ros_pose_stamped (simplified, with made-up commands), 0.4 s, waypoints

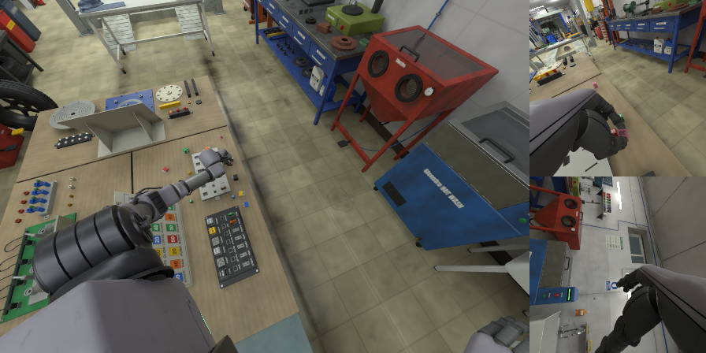R 509 -376 1269, 72 -62 -30, 67 53 52, 96, tips 15 -12 123, 26 105 124, 5 106 125, -16 106 122, -40 102 103. L 400 614 915, 24 -21 -95, -45 -89 8, 0, tips 14 -35 124, 21 -57 125, 5 -44 64, -12 -42 57, -27 -39 52. Base. Camera 201 51 1763, 31 38 -87, 78 -63 0
right_pose: {position: {x: 0.5086, y: -0.3759, z: 1.2694}, orientation: {x: 0.482, y: 0.648, z: -0.040, w: 0.589}}
right_gripper: {position: 0.0960}
right_thumb: {thumb_x: 0.0150, thumb_y: -0.0121, thumb_z: 0.1231}
right_index: {index_x: 0.0259, index_y: 0.1054, index_z: 0.1244}
right_middle: {middle_x: 0.0050, middle_y: 0.1064, middle_z: 0.1253}
right_ring: {ring_x: -0.0161, ring_y: 0.1062, ring_z: 0.1217}
right_little: {little_x: -0.0397, little_y: 0.1020, little_z: 0.1032}
left_pose: {position: {x: 0.4002, y: 0.6142, z: 0.9149}, orientation: {x: 0.962, y: -0.223, z: 0.141, w: 0.076}}
left_gripper: {position: 0.0000}
left_thumb: {thumb_x: 0.0144, thumb_y: -0.0355, thumb_z: 0.1239}
left_index: {index_x: 0.0213, index_y: -0.0568, index_z: 0.1248}
left_middle: {middle_x: 0.0050, middle_y: -0.0438, middle_z: 0.0640}
left_ring: {ring_x: -0.0116, ring_y: -0.0415, ring_z: 0.0570}
left_little: {little_x: -0.0275, little_y: -0.0390, little_z: 0.0519}
base: {forward: 0.0000, left: 0.0000, turn_left: 0.000}

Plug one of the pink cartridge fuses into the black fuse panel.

right_pose: {position: {x: 0.5087, y: -0.3761, z: 1.2690}, orientation: {x: 0.482, y: 0.647, z: -0.039, w: 0.589}}
right_thumb: {thumb_x: 0.0150, thumb_y: -0.0120, thumb_z: 0.1231}
right_ring: {ring_x: -0.0161, ring_y: 0.1062, ring_z: 0.1218}
left_pose: {position: {x: 0.4006, y: 0.6147, z: 0.9154}, orientation: {x: 0.961, y: -0.224, z: 0.142, w: 0.077}}
left_thumb: {thumb_x: 0.0169, thumb_y: -0.0448, thumb_z: 0.1214}
left_index: {index_x: 0.0203, index_y: -0.0475, index_z: 0.1215}
left_middle: {middle_x: 0.0050, middle_y: -0.0448, middle_z: 0.0628}
left_ring: {ring_x: -0.0116, ring_y: -0.0424, ring_z: 0.0563}
left_little: {little_x: -0.0272, little_y: -0.0391, little_z: 0.0516}
base: {forward: 0.0000, left: -0.0006, turn_left: 0.003}
